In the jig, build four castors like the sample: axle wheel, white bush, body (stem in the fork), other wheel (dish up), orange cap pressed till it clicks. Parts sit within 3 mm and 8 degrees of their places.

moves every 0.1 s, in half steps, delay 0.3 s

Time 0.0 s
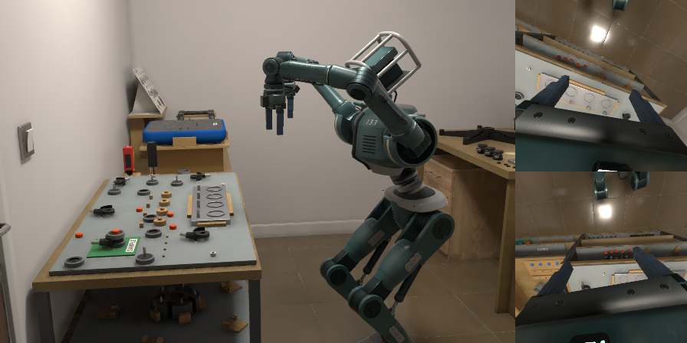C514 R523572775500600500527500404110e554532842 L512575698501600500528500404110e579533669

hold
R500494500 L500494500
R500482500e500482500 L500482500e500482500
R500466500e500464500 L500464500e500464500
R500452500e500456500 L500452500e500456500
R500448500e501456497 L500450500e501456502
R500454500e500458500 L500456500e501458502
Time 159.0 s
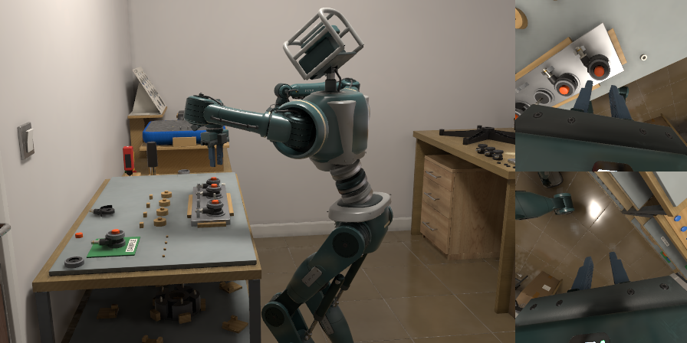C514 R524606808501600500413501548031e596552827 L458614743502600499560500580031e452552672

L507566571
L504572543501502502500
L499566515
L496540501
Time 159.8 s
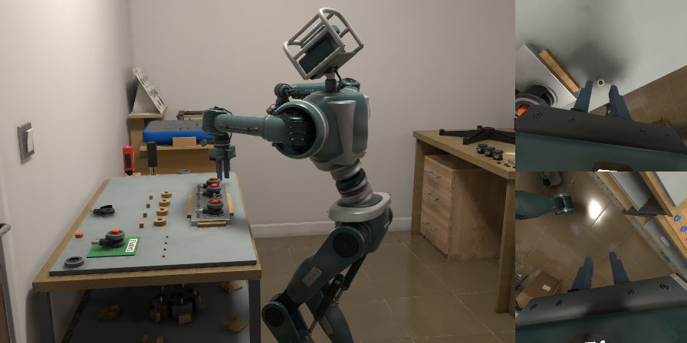C514 R524606808501600500413501548031e596552827 L461634767501600499563500577031e461565694

hold
L500516500
L499532498
L499532498
L500520500
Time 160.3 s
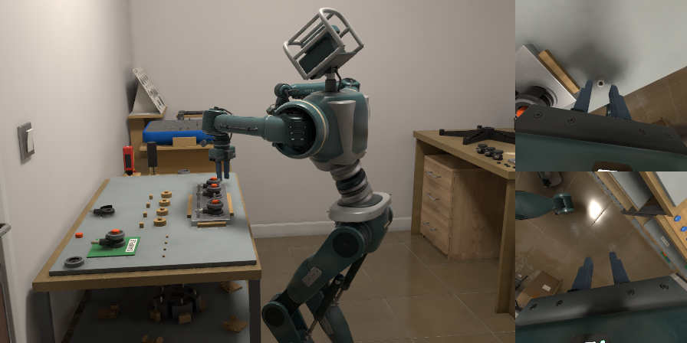C514 R524606808501600500413501548031e596552827 L461634767501600499563500577031e461566694

L500510500
hold
L500500500
hold
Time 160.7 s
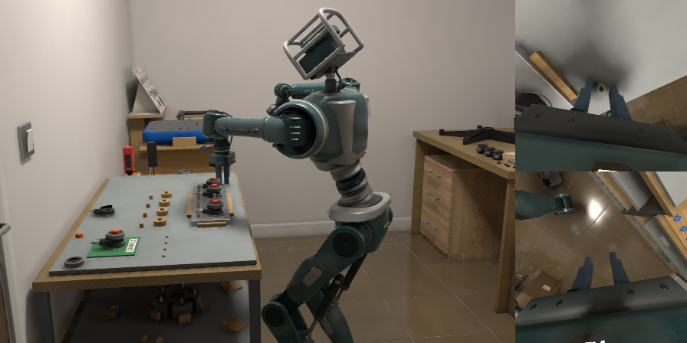C514 R524606808501600500413501548031e596552827 L461640767501600499563500577031e461569694

L500500500500500500469
L500500500
hold
hold
hold
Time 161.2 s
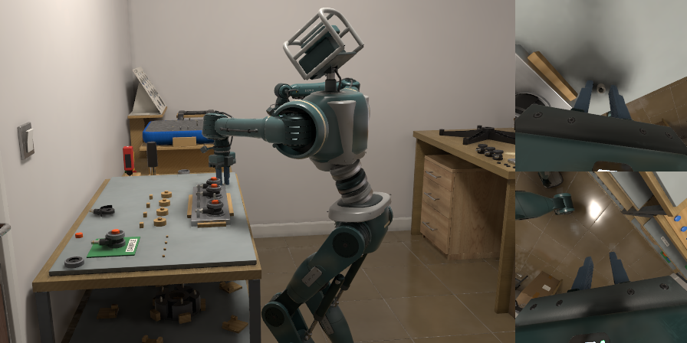C514 R524606808501600500413501548031e596552827 L461640767501600499563500577021e461569694

hold
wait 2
L500470500
L499438498
L498418482e488448477
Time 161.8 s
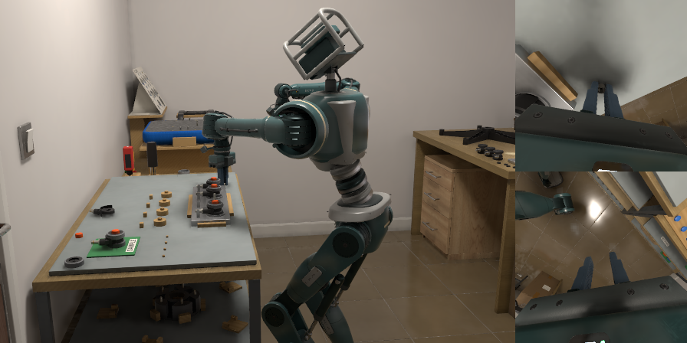C514 R524606808501600500413501548031e596552827 L461640767501600499563500577013e461569694

L500416462e480446460
L498426437e472452438
L497444417499500498500e470458417
L497468404
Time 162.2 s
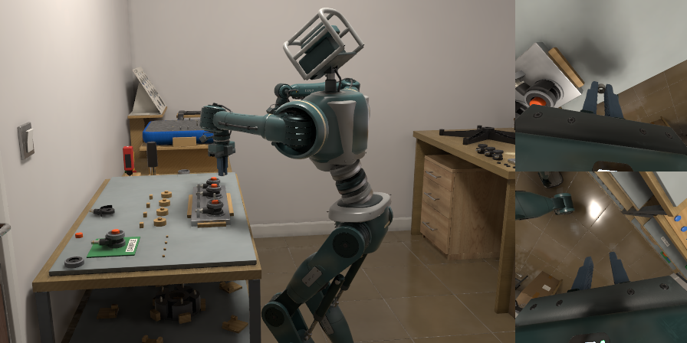C514 R524606808501600500413501548031e596552827 L461624762501600499563500577013e458559689

L497486398
L497496393
L497502393
L497502393
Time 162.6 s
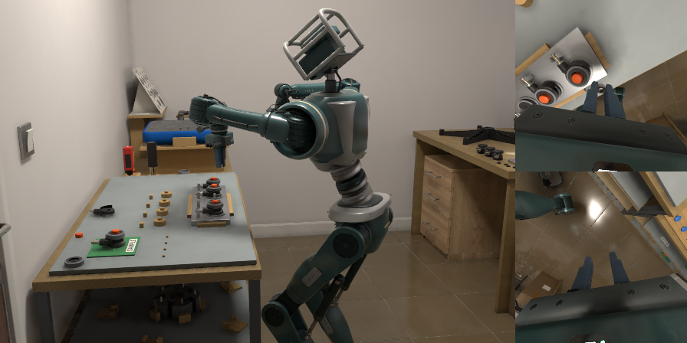C514 R524606808501600500413501548031e596553827 L460616742501600500563500577013e452552669

L497502393
L497502393
L496504394
L496510394e527506398
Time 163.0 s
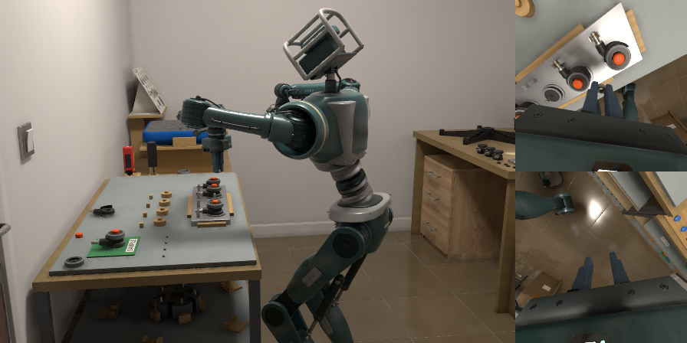C514 R524606808501600500413501548031e596553827 L460616719501600500563499577013e450552645

L497518398
L499530416
L500536437
L499524466
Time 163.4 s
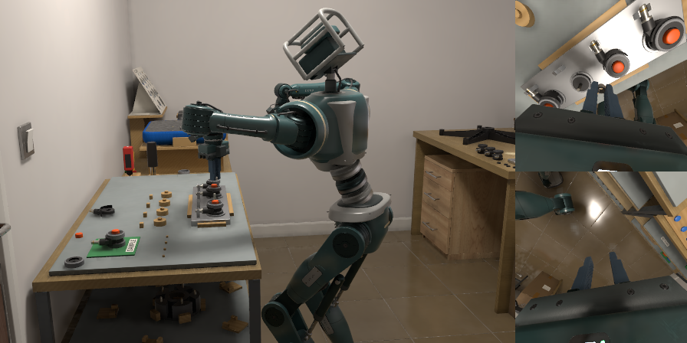C514 R524606808501600500413501548031e596552827 L459618696501600500563499577013e456554622

L501508489
hold
hold
L499504503
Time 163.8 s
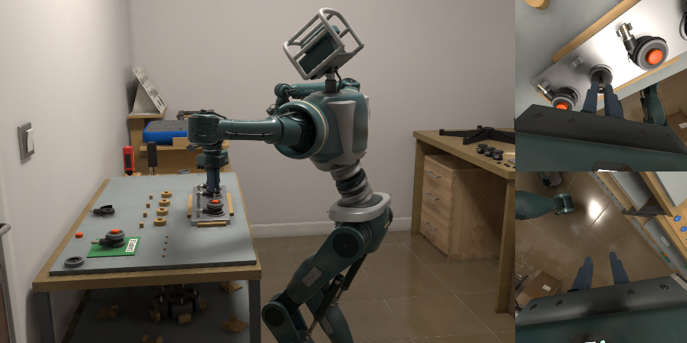C514 R524606808501600500413501548031e596552827 L459623687502600499563499577013e459558614

L501508502
L500512500
L500514500
L500524500
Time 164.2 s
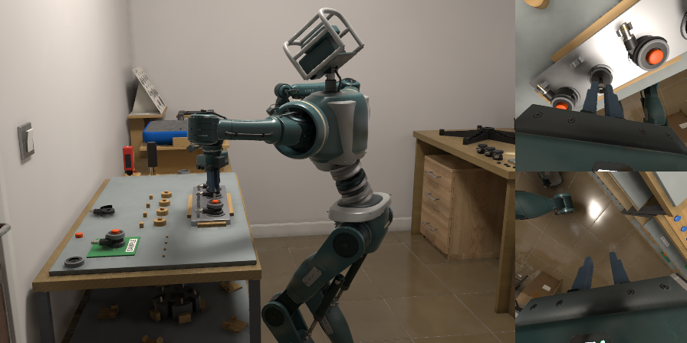C514 R524606808501600500413501548031e596552827 L459624688502600499563500577013e459558614

L500534500
L500530500501500502500
L500522500
L500512500
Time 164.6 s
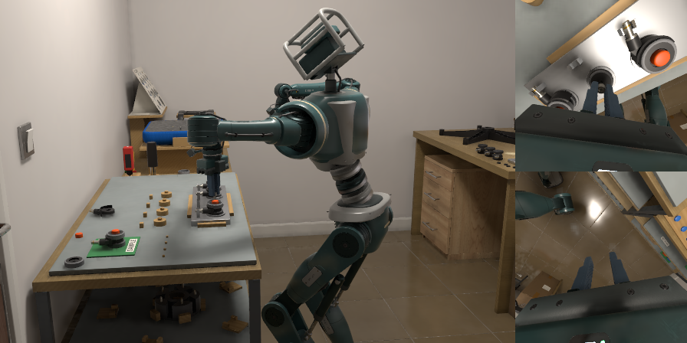C514 R524606808501600500413501548031e596552827 L459629688502600499563499577013e459560614

hold
hold
L500502500500500500516
hold
